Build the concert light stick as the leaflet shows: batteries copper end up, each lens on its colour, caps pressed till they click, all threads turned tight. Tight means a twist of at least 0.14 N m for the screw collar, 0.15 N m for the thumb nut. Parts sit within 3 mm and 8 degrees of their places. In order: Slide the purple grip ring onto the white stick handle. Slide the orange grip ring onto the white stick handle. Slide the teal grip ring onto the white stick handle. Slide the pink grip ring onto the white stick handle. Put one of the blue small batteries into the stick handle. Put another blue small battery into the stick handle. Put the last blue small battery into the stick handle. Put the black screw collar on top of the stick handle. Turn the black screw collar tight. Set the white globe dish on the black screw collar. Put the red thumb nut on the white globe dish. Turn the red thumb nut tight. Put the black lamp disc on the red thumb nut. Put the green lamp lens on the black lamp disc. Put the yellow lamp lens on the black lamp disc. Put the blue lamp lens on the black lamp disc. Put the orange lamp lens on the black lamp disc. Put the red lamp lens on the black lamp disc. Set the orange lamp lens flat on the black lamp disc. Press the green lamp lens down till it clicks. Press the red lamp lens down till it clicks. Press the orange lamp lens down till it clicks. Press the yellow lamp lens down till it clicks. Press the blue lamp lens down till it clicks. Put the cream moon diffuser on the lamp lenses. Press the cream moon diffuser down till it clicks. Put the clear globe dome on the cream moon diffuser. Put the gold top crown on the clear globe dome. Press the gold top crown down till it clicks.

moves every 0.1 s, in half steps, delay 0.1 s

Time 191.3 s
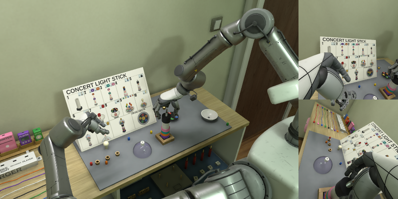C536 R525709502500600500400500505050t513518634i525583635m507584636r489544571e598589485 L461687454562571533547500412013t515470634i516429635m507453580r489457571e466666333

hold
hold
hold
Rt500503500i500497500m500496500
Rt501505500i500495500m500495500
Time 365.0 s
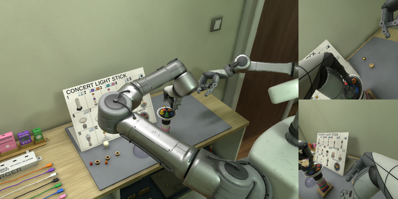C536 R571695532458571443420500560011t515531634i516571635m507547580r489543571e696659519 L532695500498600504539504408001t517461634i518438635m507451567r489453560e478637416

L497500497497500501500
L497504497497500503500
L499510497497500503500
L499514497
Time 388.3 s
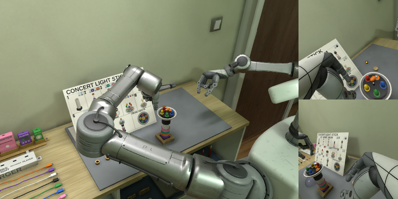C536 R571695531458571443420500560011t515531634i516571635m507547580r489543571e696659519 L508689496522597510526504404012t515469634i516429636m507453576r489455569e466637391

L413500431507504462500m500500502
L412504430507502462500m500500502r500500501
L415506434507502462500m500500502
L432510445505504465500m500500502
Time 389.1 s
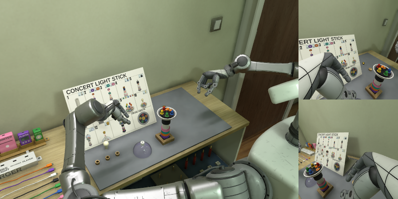C536 R571695532458571443420500560011t515531634i516571635m507547580r489543571e696659519 L481691473564575516523501403012t515469634i516429636m507453580r489457572e462672357

L498518495e515556517
hold
L503500499500500500500
hold
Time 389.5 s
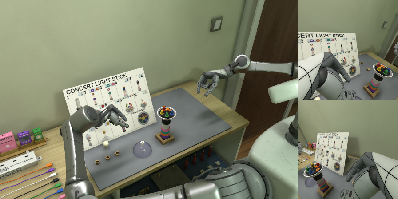C536 R571695531458571443420500560011t515531634i516571635m507547580r489543571e695659519 L480694472569571516522500403012t515469634i516429636m507453580r489457572e465686359

R496498494503502497500t500501501i500498500
R481496484513506490500t500503501i500495500 L501498498
R462492470521512480500t500499500i500499500
R447488460530516469500t501506499i501494499m500500499r500500499
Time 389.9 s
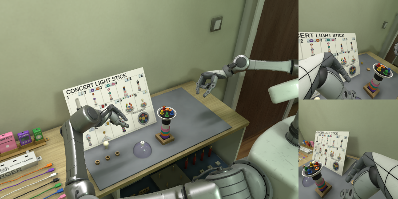C536 R568695530460576449422501563008t516533635i516568636m507547580r489543571e694656520 L480694472569571516522500403012t515469634i516429636m507453580r489457572e465686359

R436488455537520461500t500501500i500499500m500500501r500500501
R430486455539522455500t500505499i500496499m500500499r500500499
R425486455538524453500t501508498i501493498m500500497r500500497
R423488454536524452500t500499500i500501500m500500501r500500501
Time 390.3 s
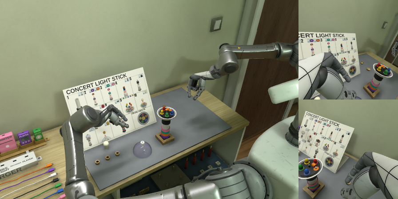C536 R555694521479595475433504574003t516536634i517564635m507547579r489543571e673637526 L480694472569571516522500403012t515469634i516429636m507453580r489457572e465686359

R424490453535524449500t499497501m500500502r500500502
R424492453532524446500r500500502
R425492451529524445500
R427496451524524445500
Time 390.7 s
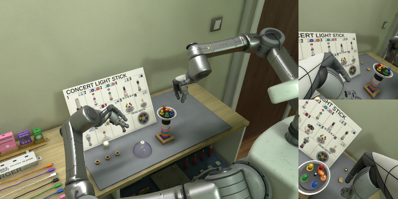C536 R539692513514599500449507586005t516535634i517566635m507547580r489543572e632625524 L480695472569571516522500403012t515469634i516429636m507453580r489457572e465686359

R434498454521520448500
R449500465514516458500
R467500474509512471500e408502433
R486500486e451498461
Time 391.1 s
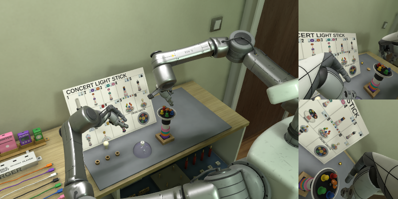C536 R527691505546588509465509593005t516535634i517566635m507547580r489543571e595622507 L479695472569571516522500403012t515469634i516429636m507453580r489457572e465686359

R500500496501500496500
hold
hold
hold
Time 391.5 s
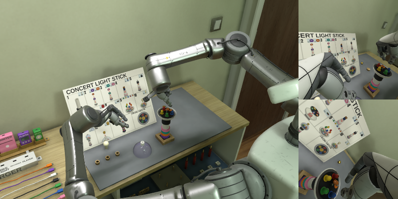C536 R526691504550586510467509594005t516535634i517566635m507547580r489543571e590621502 L480694472569571516522500403012t515469634i516429636m507453580r489457572e465686359

hold
R505498498
hold
hold
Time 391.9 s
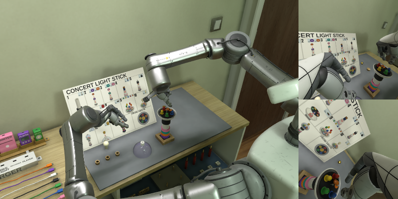C536 R526691504550586510466509594005t516535634i517566635m507547580r489543571e590621502 L480695472569571516523500403012t515469634i516429636m507453580r489457572e465686359

hold
R504502501
R501518507498500499500
R501534513
R502536512496500499500
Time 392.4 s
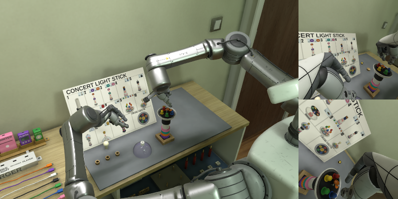C536 R526693505550586509466509594005t516535634i517566635m507547581r489543571e590622503 L480694472569571516522500403012t515469634i516429636m507453580r489457572e465686359

R502528505
R502518501
R503510499498498499500
hold
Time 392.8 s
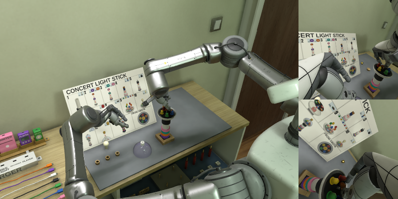C536 R526700506551586508467511594005t516535634i517566635m507547581r489543571e589626504 L480695472569571516522500403012t515469634i516429636m507453580r489457572e465686359

R503500499499500502500
hold
hold
Rt500502500
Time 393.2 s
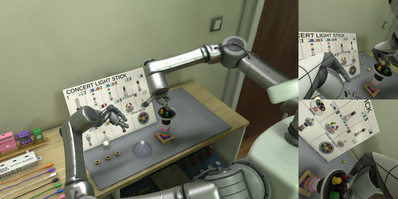C536 R526700506551586507466512593005t516535634i517566635m507547581r489543571e589627504 L480695472569571516522500403012t515469634i516429636m507453580r489457572e465686359

Rt501505500i500497500
Rt501505500
Rt501505500i500496500
Ri500496500
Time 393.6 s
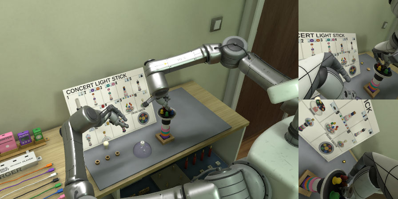C536 R526700506551586507466512593001t517538635i517564635m507547580r489543571e589627504 L480695472569571516522500403012t515469634i516429636m507453580r489457572e465686359

Rt500504499i500497499m500500499r500500499
Rt501506498i501495498m500500497r500500497
Rm500500496r500500497
Rt501508498i501494499r500500497
